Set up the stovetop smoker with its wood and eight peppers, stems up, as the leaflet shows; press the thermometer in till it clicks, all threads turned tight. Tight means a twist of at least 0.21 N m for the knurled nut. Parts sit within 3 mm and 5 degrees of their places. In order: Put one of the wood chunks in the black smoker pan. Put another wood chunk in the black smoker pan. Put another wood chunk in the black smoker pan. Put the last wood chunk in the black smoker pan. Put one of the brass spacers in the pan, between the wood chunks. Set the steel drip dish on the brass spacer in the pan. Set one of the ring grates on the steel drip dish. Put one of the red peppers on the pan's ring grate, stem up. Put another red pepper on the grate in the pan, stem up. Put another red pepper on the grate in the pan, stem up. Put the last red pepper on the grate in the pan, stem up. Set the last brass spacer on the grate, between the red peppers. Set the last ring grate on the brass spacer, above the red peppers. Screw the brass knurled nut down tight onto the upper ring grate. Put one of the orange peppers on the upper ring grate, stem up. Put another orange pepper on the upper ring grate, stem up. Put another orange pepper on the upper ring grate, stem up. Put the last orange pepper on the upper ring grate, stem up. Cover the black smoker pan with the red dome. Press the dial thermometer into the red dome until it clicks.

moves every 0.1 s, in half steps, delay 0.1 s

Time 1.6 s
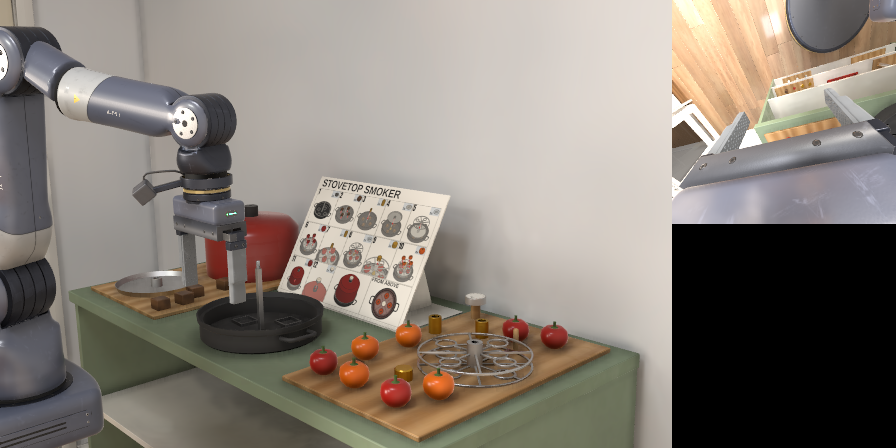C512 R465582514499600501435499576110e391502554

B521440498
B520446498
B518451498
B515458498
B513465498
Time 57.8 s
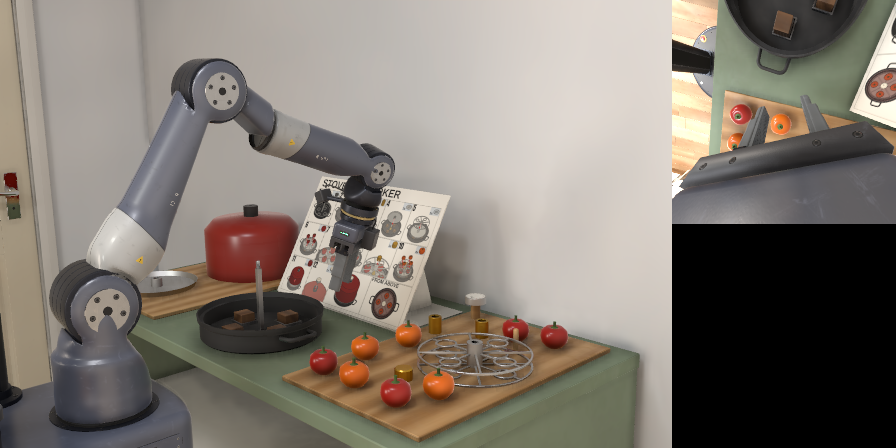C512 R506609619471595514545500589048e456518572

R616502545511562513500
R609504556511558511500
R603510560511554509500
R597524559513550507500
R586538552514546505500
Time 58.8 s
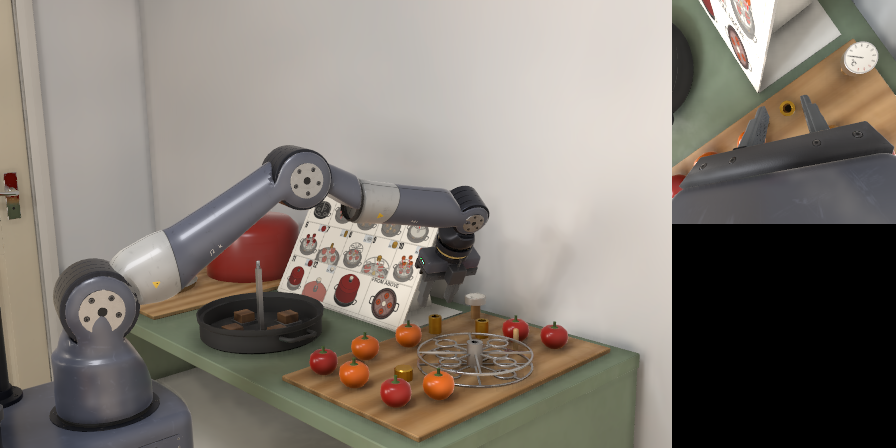C512 R546627639481587546593500537048e483551578

R498506500
R498500500500500500500
hold
hold
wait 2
R496498500
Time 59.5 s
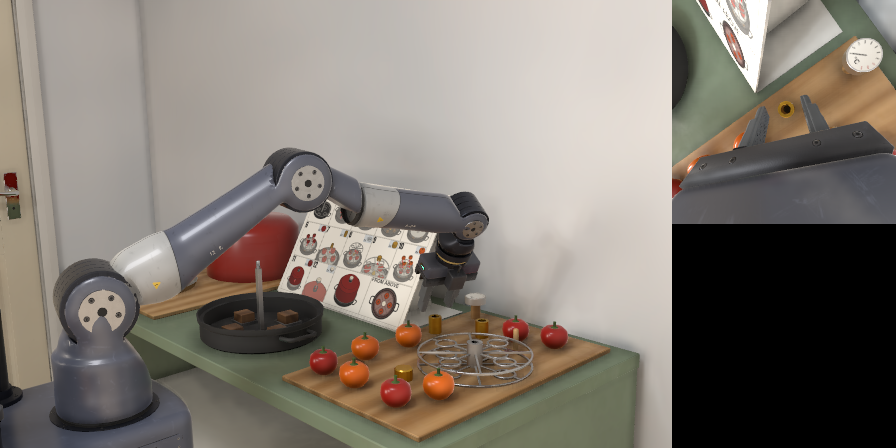C512 R546627639481587546593500537048e483552578

hold
hold
hold
R496518500
R496536502
R496542502
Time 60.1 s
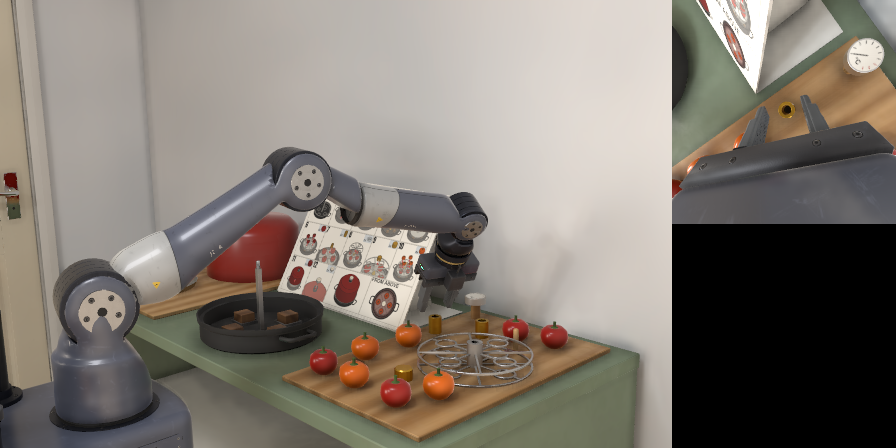C512 R545632640481587546593500537048e483553579

R498532500
R498518498
hold
hold
R500496498500500500471
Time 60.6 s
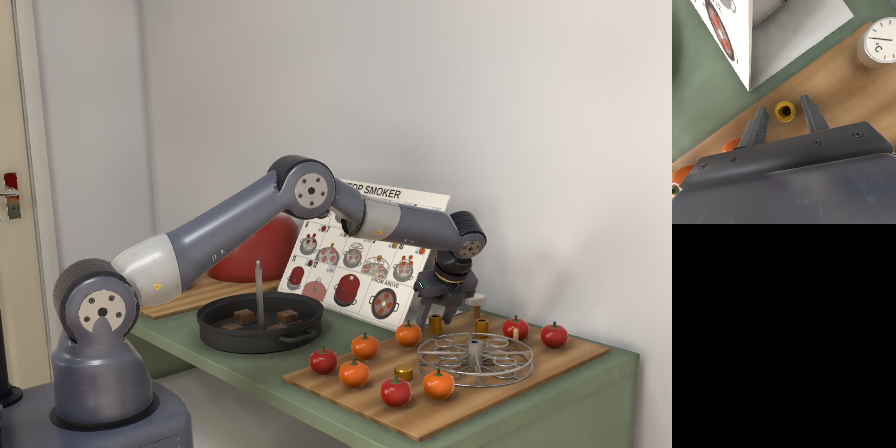C512 R545636640481587546593500537048e484555579

hold
hold
R498498500
hold
hold
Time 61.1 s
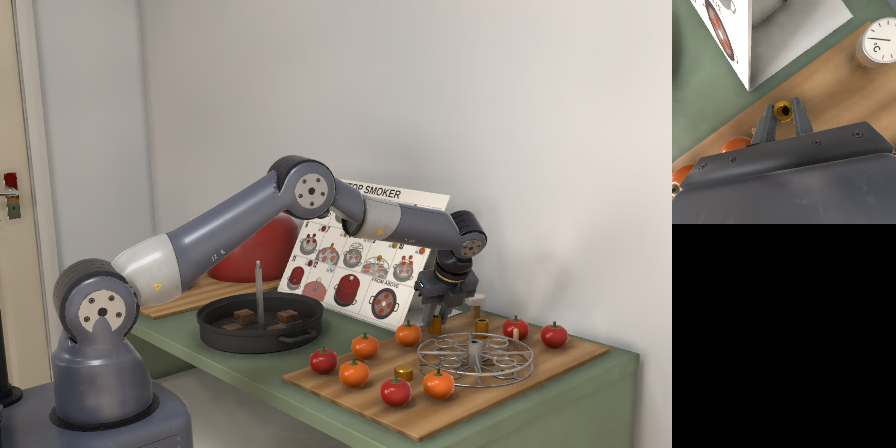C512 R545636640481587546593500537024e484555579

R498498500500500500494
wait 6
R498484498
R494464499
R476442502
R449430505502498500500
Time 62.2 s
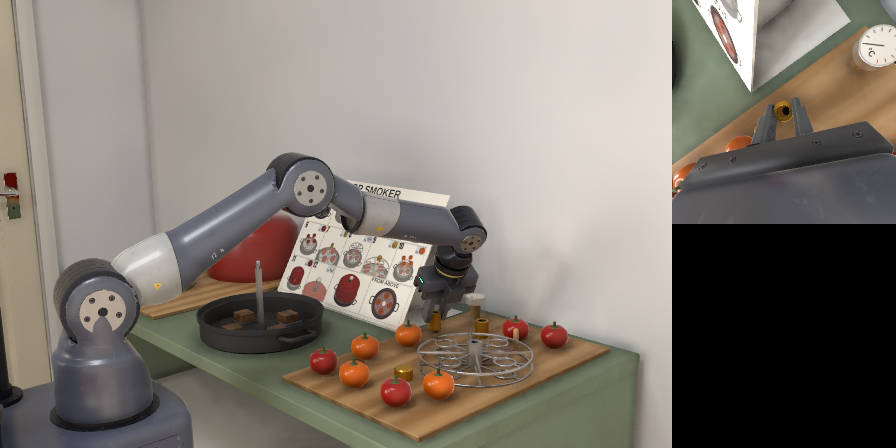C512 R543630640481587546593500537024e482550579

R421426511500494500500
R396434513500492500500
R384442516500494500500
R378444515500494500500
R378446515500492500500
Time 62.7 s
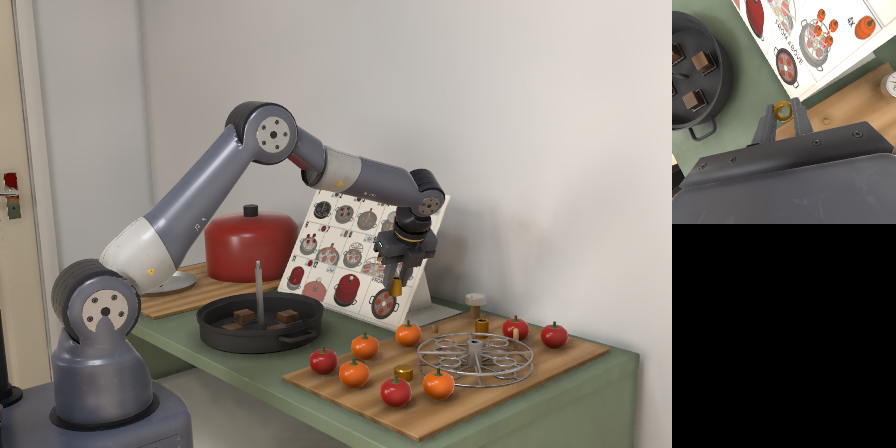C512 R519614643480587546591499541024e463526577

R378446515500492502500
R376446517500492502500
R376446517500492502500
R378446515500492502500
R380446515500492500500
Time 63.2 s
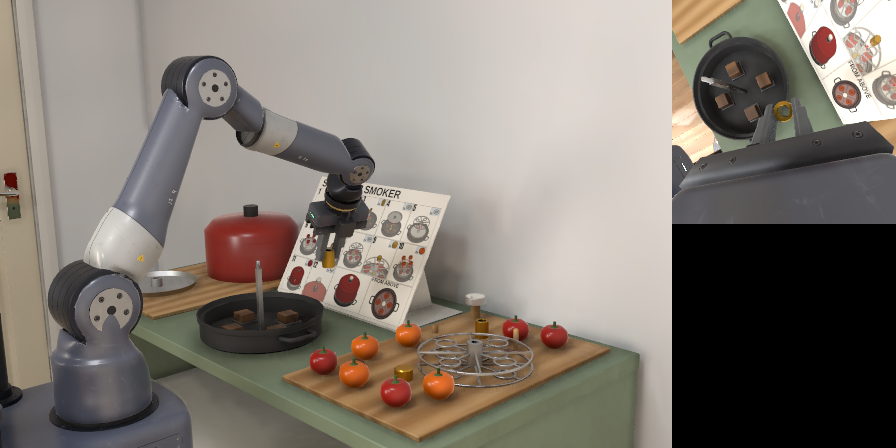C512 R486600648476587544588500548024e440510572

R386454514500494500500
R390466514500494502500
R419492511500494502500
R449514507
R476528502
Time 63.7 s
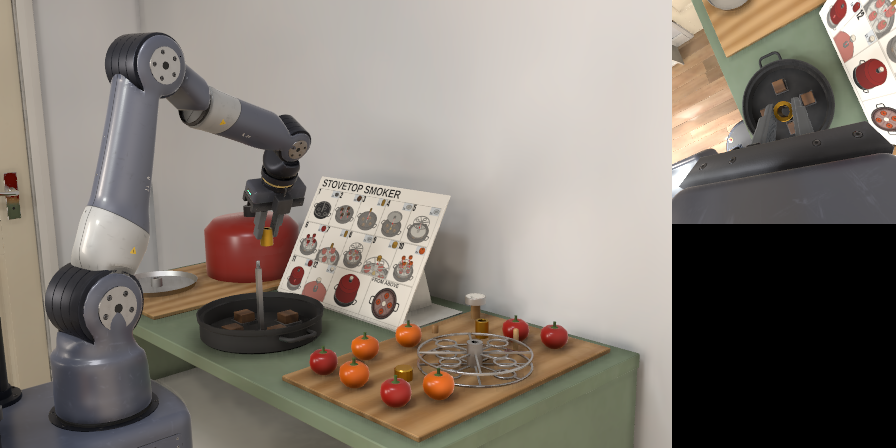C512 R458594652474587542585500552024e427505568

R494528499
R500518498
hold
R500498498
hold
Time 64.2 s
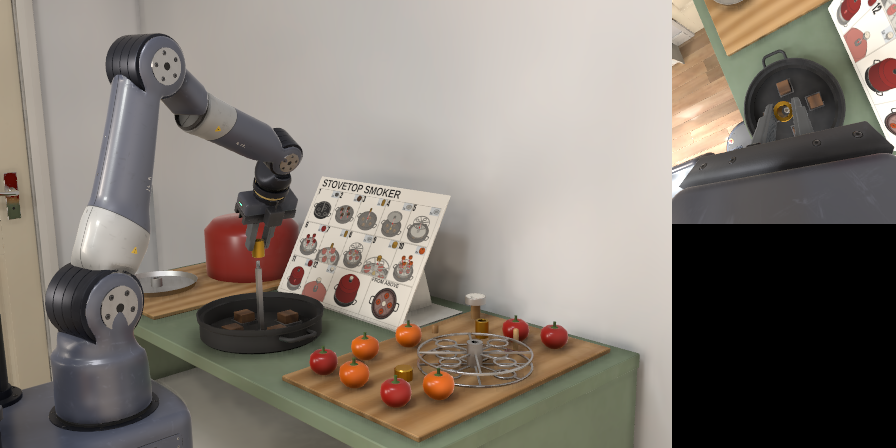C512 R457598652474587542585500552024e428505569

hold
hold
hold
R502500496
hold
R500498498
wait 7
R500500498
R498504500
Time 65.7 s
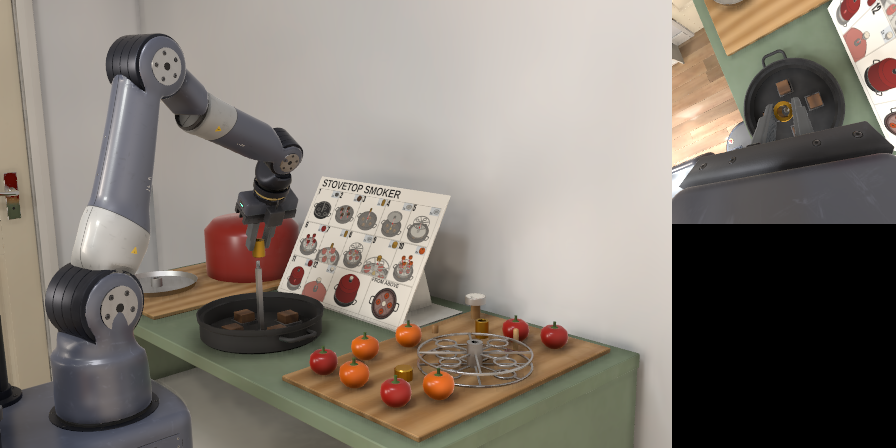C512 R458598652474587542585500552024e428505569

R496508500
R496510498
R498510498
R500510498
R500510498
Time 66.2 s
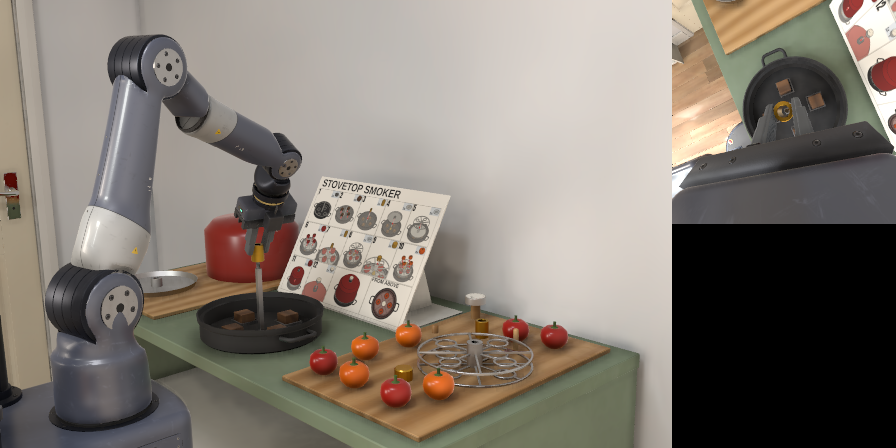C512 R457601652474587542585500552024e428506570

R500510498
R500510498
R500508498
R500508498
R500510498
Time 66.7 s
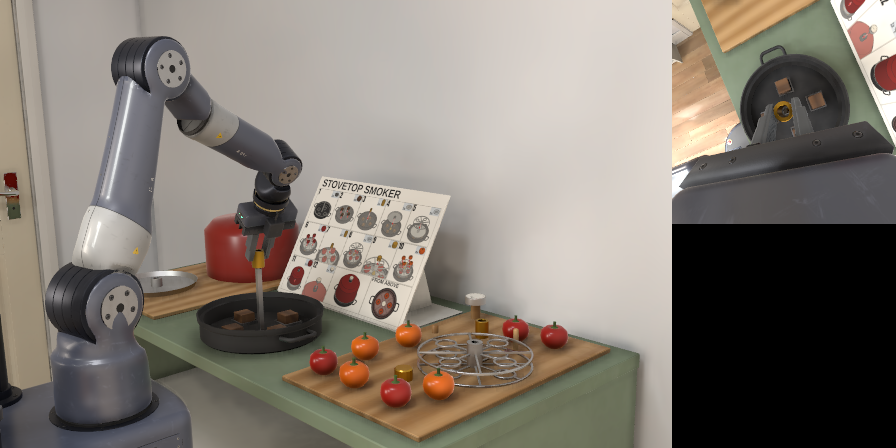C512 R457604652474587542585500552024e429506571

R498510498
R498510498
hold
hold
hold
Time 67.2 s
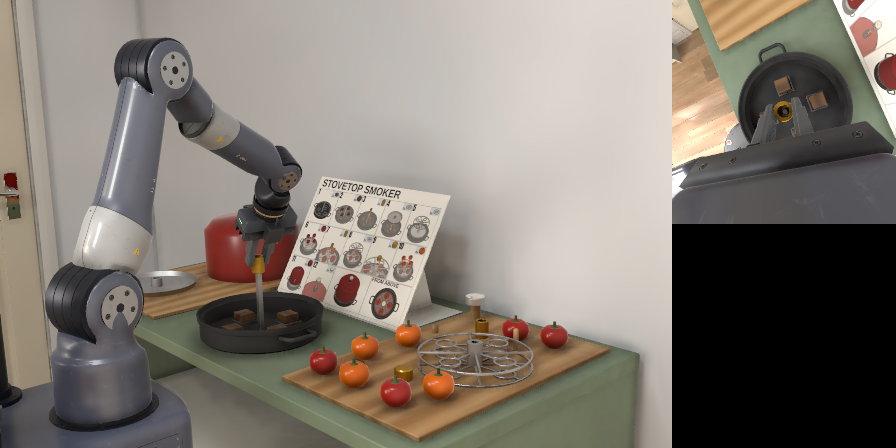C512 R457606652474587542585500552024e430507572

R500516498
R502536498
R500550500502500500500
R500554500
R500558498
